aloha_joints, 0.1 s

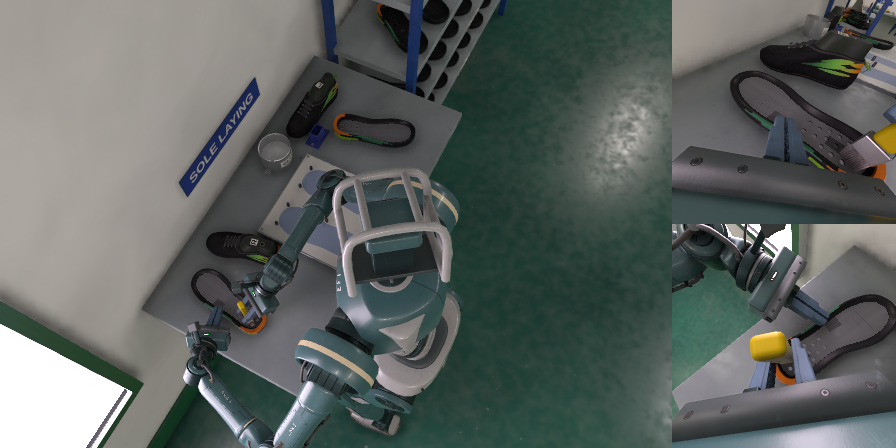R joints 57 5 -80 106 -144 72 33, 375 166 103, 33 53 -78, 87 -49 4, 21. L joints 9 41 -18 95 -80 55 -71, 469 185 34, 36 -83 -44, -92 -38 -2, 3. Torso joints 416. Base. Camera -169 438 1715, 25 -35 -90, -87 -48 -6
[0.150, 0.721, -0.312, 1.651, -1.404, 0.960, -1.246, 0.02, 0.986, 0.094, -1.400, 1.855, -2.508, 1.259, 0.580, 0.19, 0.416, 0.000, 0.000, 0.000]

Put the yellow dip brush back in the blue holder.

[0.153, 0.721, -0.323, 1.638, -1.417, 0.965, -1.240, 0.06, 1.009, 0.122, -1.373, 1.782, -2.439, 1.210, 0.499, 0.00, 0.415, 0.000, 0.000, 0.000]
